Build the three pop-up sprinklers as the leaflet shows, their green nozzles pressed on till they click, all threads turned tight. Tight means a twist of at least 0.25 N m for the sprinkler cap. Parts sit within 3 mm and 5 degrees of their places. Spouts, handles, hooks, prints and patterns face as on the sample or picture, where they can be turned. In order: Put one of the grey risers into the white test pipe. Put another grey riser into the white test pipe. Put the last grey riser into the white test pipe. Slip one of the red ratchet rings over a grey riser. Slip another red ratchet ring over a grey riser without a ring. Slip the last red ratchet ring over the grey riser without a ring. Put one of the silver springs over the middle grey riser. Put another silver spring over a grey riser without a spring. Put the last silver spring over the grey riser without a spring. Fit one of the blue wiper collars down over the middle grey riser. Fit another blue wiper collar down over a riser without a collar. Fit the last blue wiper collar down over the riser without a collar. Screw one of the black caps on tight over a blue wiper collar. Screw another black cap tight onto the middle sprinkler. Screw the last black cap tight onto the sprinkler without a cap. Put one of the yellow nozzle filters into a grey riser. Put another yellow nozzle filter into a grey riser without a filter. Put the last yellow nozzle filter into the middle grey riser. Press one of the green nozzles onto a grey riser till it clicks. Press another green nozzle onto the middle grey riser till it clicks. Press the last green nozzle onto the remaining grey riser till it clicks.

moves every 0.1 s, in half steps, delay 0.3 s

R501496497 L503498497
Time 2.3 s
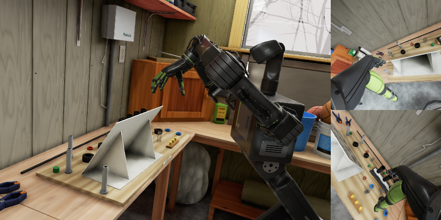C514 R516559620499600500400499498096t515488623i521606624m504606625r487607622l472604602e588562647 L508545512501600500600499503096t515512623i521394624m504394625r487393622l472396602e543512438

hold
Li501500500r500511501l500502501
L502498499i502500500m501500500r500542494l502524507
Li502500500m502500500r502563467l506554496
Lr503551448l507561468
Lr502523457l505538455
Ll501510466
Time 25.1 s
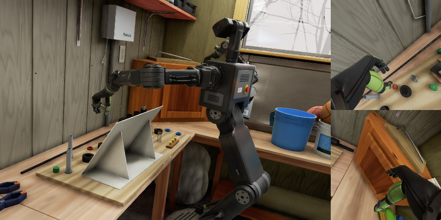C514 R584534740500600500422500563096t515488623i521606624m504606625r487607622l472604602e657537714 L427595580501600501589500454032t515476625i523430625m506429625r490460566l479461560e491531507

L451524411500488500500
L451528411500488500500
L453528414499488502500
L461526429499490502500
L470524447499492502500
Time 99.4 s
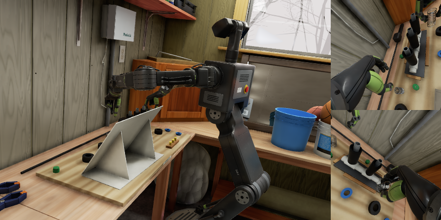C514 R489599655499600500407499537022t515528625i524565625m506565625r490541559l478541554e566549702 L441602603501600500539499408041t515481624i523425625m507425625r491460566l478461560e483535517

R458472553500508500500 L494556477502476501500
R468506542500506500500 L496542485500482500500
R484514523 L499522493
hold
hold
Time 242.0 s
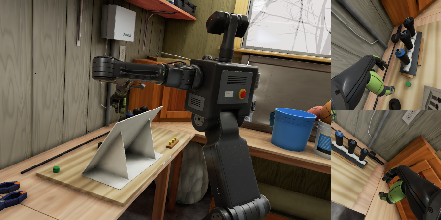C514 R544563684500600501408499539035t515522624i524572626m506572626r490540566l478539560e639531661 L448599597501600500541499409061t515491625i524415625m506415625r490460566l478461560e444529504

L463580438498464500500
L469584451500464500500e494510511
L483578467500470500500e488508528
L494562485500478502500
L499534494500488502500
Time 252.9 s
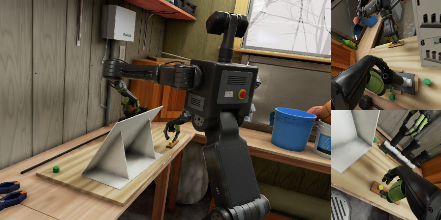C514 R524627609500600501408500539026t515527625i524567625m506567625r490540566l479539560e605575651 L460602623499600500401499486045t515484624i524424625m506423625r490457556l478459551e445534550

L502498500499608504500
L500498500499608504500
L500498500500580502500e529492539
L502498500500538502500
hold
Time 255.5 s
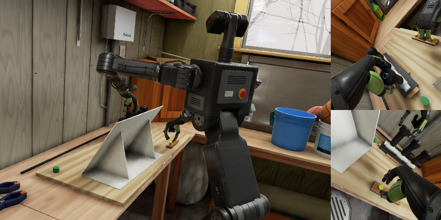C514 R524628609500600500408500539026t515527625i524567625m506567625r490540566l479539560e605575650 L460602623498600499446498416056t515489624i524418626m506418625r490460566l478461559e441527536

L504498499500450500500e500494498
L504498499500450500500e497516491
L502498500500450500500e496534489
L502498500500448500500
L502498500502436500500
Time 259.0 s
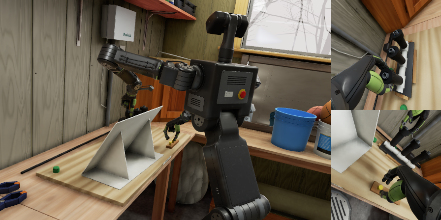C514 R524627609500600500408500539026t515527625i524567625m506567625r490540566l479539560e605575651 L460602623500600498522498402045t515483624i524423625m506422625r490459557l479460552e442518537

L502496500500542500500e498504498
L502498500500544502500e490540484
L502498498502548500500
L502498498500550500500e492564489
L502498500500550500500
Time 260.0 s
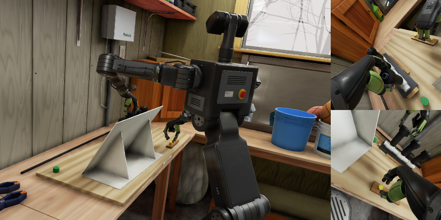C514 R524628609500600500408500539026t515527625i524567625m506567625r490540566l479539560e605575651 L460602623499600498435498424045t516483625i524424625m506423625r490457556l478459551e441528536

L502498500500612502500
L502498500498612502500e547504606
L502498498498612502500
L502498500500612502500
L502498500500612502500t499484497m500507499l500499500e550492572
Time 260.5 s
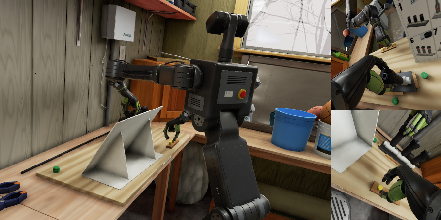C514 R524627609500600501408500539026t515527625i524567625m506567625r490540566l479539560e604575651 L460602623499600501401499510045t516483625i524424625m506423625r490457556l478459551e447535556

L502498498499604504500
L502496498499566504500
hold
hold
hold
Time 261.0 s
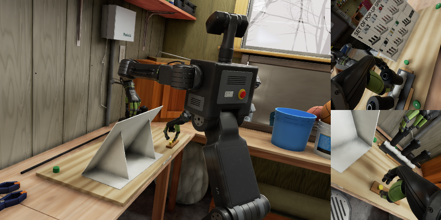C514 R524628609500600500408500539026t515527625i524567625m506567625r490540566l479539560e604576650 L460603623501600502452499588045t517484625i524424625m506423625r490457556l478458551e458533576

L502496498500502502500t499492499i499504500m500504500
Lt501500500i500499500m500501500
L502498498499498504500t500502500i500498500m500498500
L502498500499488504500t500504500i500496500m500496500
L502498498502454502500t499505500i500495500m500494500r500501502l500501501
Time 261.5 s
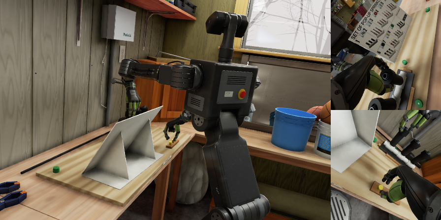C514 R524628609500600500408500539026t515527625i524567625m506567625r490540566l479539560e605575650 L460602623501600501457499590046t517484625i524423626m506423626r490457556l478458551e459533577

L500498498502416500500t498504500m500496500r501503504l501502505e475506466
L499498496500396500500t498501500r500501505l501501503
L498498498500390500500r500501503l501501505
L501498496502388500500r500499504l501501504e451498412
L503496496502388500500
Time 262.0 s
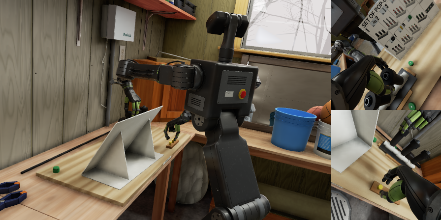C514 R524627610500600500408500539026t515527625i524567625m506567625r490540566l479539560e605575651 L460602624499600501423499563057t516490625i524418626m506417626r490459559l478460554e456534573

L502496498502390500500r500500503l500501502e462488403
L502496500502390498500
Re502498500 L504498501502398498500r500500502l500500501e480480418
L504498499502406500500r500500502
L504496499502420500500r500501501e494460457
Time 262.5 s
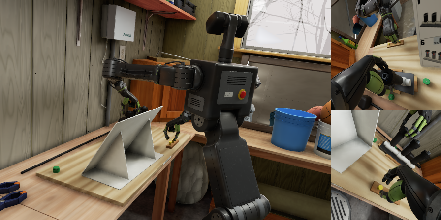C514 R524627609500600501408500539026t515527625i524567625m506567625r490540566l479539560e605576651 L460602623498600499406498466057t515489625i524418626m506417626r490459564l478461559e445533550

L504496499502436500500r500501501
L502498500502446500500
L502498500500450500500
L504498499500452500500
L504498499500452500500e502482500
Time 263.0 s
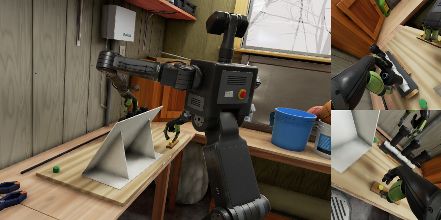C514 R524628609500600500408500539026t515527625i524567625m506567625r490540566l479539560e605576651 L460602623499600499455498411057t515489625i524418626m506417626r490460566l478461559e441525535

L504498499500450498500e497514491
L502498500500450498500e495534491
L500498500502450500500e497538495
L500498500502440502500
L502498500500424500500
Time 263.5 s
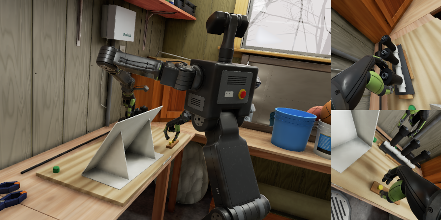C514 R524627609500600500408500539026t515527625i524567625m506567625r490540566l479539560e605575651 L461603623500600498499498400057t515489625i524418626m506417626r490460566l478461559e442520534

L504494503502410500500
L502496502502398500500e510514568
L502498502500392500500
L502498500500390500500e526512595
L502500498500388498500
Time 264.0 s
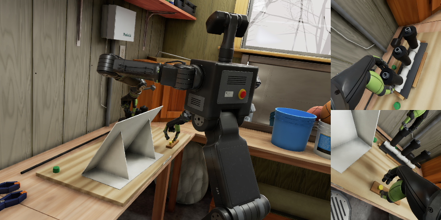C514 R524627609500600501408500539026t515527625i524567625m506567625r490540566l479539560e605575650 L460603623501600499562498422057t515489625i524418626m506417626r490460566l478461559e442528538

L502498498500388498500
L502498498498390500500e540524581
L504500499498390500500e541506575
L504500499498390498500t500495500i499505500m500505500e540482567
L502496498500390498500e535486552
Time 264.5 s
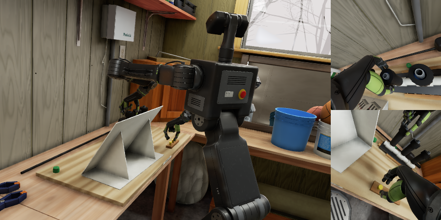C514 R524627609500600500408500539026t515527625i524567625m506567625r490540566l479539560e605576651 L460602623502600501599498513057t515489625i524418626m506417626r490460566l478461559e448533560

L500494500500400500500i500505500m500505500
L502498498500440500500t500496500i500505500m500506500
L502498498500492500500t500499500i500501500m500501500
L502498498500548500500t501493499i499503499m500504498r500500499l501500499e492482489
L502498500500590500500t501487498i499506499m500506498r500500497l501500497
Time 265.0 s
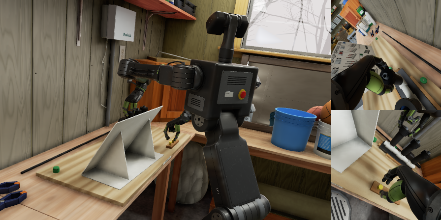C514 R524628610500600500408500539026t515527625i524567625m506567625r490540566l479539560e605576651 L460603623501600501546499589048t515485625i524422626m506421626r490460566l478461559e458533575

L502498500500608502500t500484497i499508499m500508498
L502498498500612502500r500500497l501500497e470470455
L502498498500610500500t500484497i500509499m500509498r500500497l501500498
L500498498500610500500r500500497l500500498e467472436
L502498498500610502500r500500497l500500498
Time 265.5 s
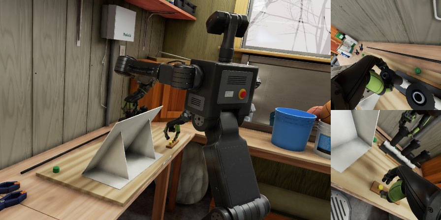C514 R524627609500600500408500539026t515527625i524567625m506567625r490540566l479539560e605575650 L460603623501600500590499544045t516483624i523423625m506422625r490460563l479461557e454530571

L502496498500610502500
L502498498500610500500t500484497r500499497l500499498e471484411
L502498498500608500500
L502498498500602500500
L504498499500596500500r499499498l500499499e493484450
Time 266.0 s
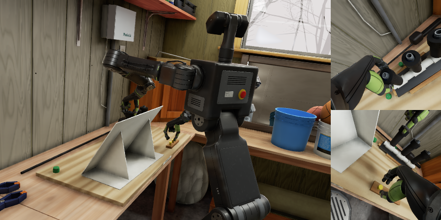C514 R524627609500600500408500539026t515527625i524567625m506567625r490540566l479539560e605576651 L460603623501600499584498445045t516483624i524423625m506423625r490460559l479461554e445523552

L502498498500578500500
L502498500500558500500
L502498500500548500500r500498499l500499499
L502498498500544500500
L502498500500542502500e501498504
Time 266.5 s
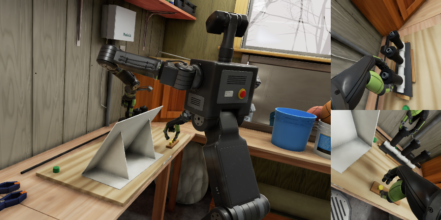C514 R524628609500600500408500539026t515527625i524567625m506567625r490540566l479539560e605575650 L460603623500600498514498401045t515483624i524423625m506423625r490459557l478459552e442519536

L502498500500544502500e495530493
L502496498500548500500
L502496498500550500500
L502498498500552502500
L502498498500558502500
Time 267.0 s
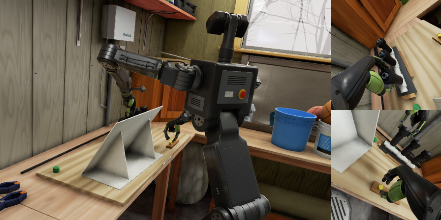C514 R524628609500600500408500539026t515527625i524567625m506567625r490540566l479539560e605576650 L460603623499600499473499404045t515484624i524424625m506423625r490457556l478458551e442517536

L502496498500574500500
L502496498500588500500
L502498500500598502500e517526575
L502498500500606502500
L502498500500612502500e537512603
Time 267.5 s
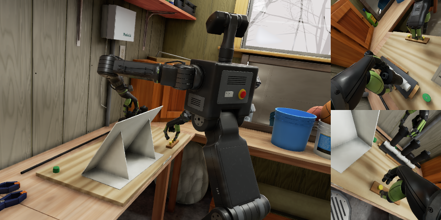C514 R524627609500600501408500539026t515527625i524567625m506567625r490540566l479539560e605575650 L460603623499600499424499435045t515483624i524424625m506423625r490457556l478458551e442529538

L502498498500612502500
L502498498497612504500
L502498500497612504500e555496589
L502498500499612504500
L502496500499606504500
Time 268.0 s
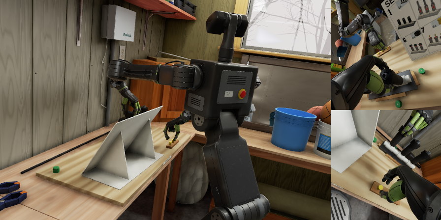C514 R524628609500600500408500539026t515527625i524567625m506567625r490540566l479539560e605575650 L460603623500600502404499528045t516484624i524424625m506423625r490457556l478458551e449534561

L502496498499570504500
L502496498499528504500t498484498
hold
hold
L502496500500502502500t499490498i499504499m500504499
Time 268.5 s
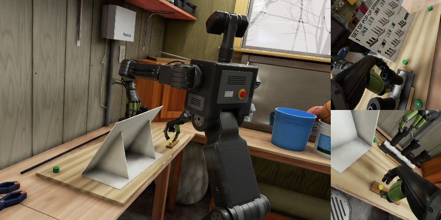C514 R524628610500600500408500539026t515527625i524567625m506567625r490540566l479539560e605575650 L460603623501600501455499589045t517484624i524424625m506424625r490457556l478458551e459534577

Lt500499500i500501500m500501500
L502498500502498502500t501502500i500498500m500498500
L502498498502488502500t500504500i500496500m500496500
L502498498502454502500t500505500i500494500m500495500r500501502l500501501e490500488
L500498498500416502500t499504500r500502504l500502504
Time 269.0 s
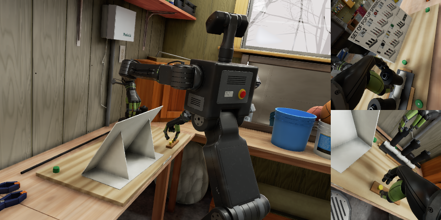C514 R524627609500600500408500539026t515527625i524567625m506567625r490540566l479539560e605575650 L460603623501600501456500590047t517485624i524423625m506423625r490457556l478458551e460534577

L498496498500396500500t499501500i499498500r500503505l501503504
L499498496500390500500r500501506l501501505e456502433
L501498496500390500500t499499500
L502496498502390500500r500500504l500500503e455492408
L503498496502388500500
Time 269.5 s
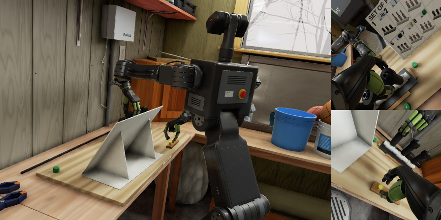C514 R524628610500600500408500539026t515527625i524567625m506567625r490540566l479539560e605575650 L460603624499600501411499546057t516490625i524417625m506418625r490460560l478461555e454535570

L502498498502390500500r500500502l500500502e468484404
L504498499502398500500r500500501
Re502502502 L504498499502406500500e486470433
L504496501504420501500
L504498501502438500500
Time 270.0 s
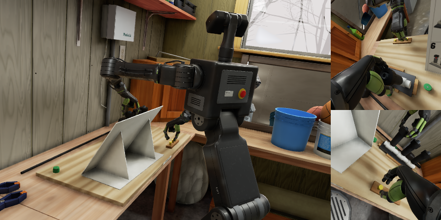C514 R524628609500600500408500539026t515527625i524567625m506567625r490540566l479539560e605575650 L460603623498600498415498448057t515489625i523417625m506418625r490460565l478461559e443532546

L504498501500450498500e501460492
L502498498500452498500
L502496498500454500500
L504498499500454500500e505472507
L506498499500454500500e500502498
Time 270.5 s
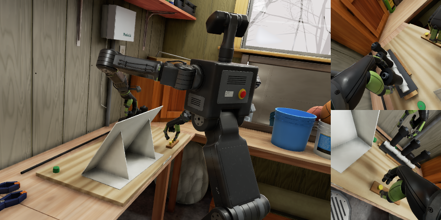C514 R524627609500600500408500539026t515527625i524567625m506567625r490540566l479539560e605575650 L460603623499600498462498407057t515489625i523417625m506418625r490460566l478461559e442523535

L504498499500452500500e496526489
L502496500502452500500e494538487
L500498502502450500500e495548493
L500498500500430500500
L502498500500410500500
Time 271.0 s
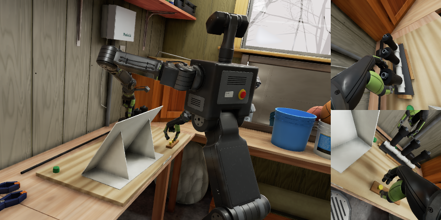C514 R524628609500600500408500539026t515527625i524567625m506567625r490540566l479539560e605576650 L461603623500600498504498400057t515489625i523417625m506418625r490460566l478461559e442519535

L502496502502398500500
L502496502502392500500
L502498500500390500500e524518593
L502498500500388500500
L502498498500388500500e535520588
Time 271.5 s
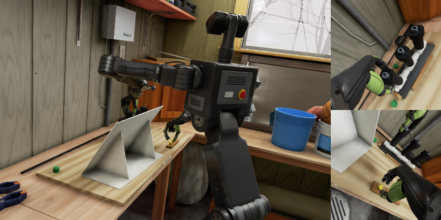C514 R524627609500600501408500539026t515527625i524567625m506567625r490540566l479539560e605576650 L460603623501600499572498431057t515489625i523417625m506418625r490460566l478461559e442529540

L504500499498390498500
L504498499498390498500e541506577
L505500497498388498500t500497500i500503500m500504500e543478575
L502496498498390500500t500495500i500505500m500505500e542458567
Re498500500 L500496498500394500500i500505500m500505500e540458557
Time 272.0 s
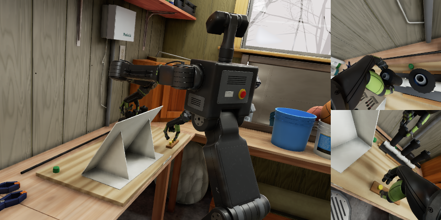C514 R524628610500600500408500539026t515527625i524567625m506567625r490540566l479539560e605576650 L460603623502600501596498527057t515489625i523417625m506418625r490460566l478461559e450535562

L500496500500428500500t500496500i500505500m500505500e529474537
L502494500500474500500t500501500i500505500m500501500
L502496498500532500500t500496500i500502500m500503499
L502498498502580500500t501489498i499504499m500506498r500500497l501500498
L502498500500602500500t501484498i499507499m500508498
